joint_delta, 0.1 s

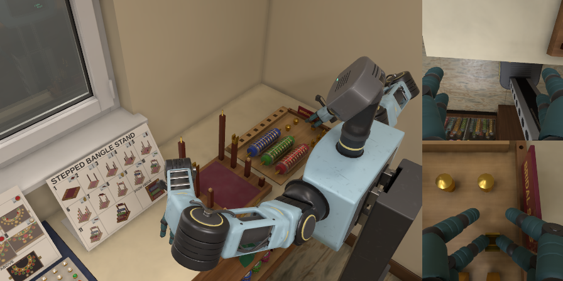R joints 65 94 -110 80 -41 15 -140, 402 -619 61, 57 -3 -82, -5 -100 0, 30, tips 19 -23 131, 19 23 131, -19 12 128, -19 -12 128. L joints -17 121 11 129 -71 66 -48, 368 299 256, 0 0 -100, 0 -100 0, 112, tips 19 66 131, 19 -66 131, -19 -66 131, -19 66 131. Torso joints 812. Base. Camera -126 751 1174, 48 -57 -66, -76 -65 0

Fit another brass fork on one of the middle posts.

R466557594571318536672501t500500500i500500500m500490496r500510496 L501500499500500500500500
